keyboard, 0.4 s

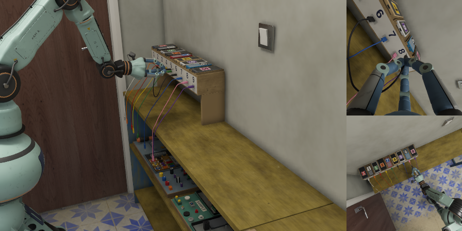R -72 450 1666, 88 20 42, 46 -50 -73, 0, tips 0 -6 149, 5 3 147, -8 6 149. Base. Camera 1460, -2 37 93, 100 5 0

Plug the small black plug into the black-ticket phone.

> d33 f4 w10 i1 e1
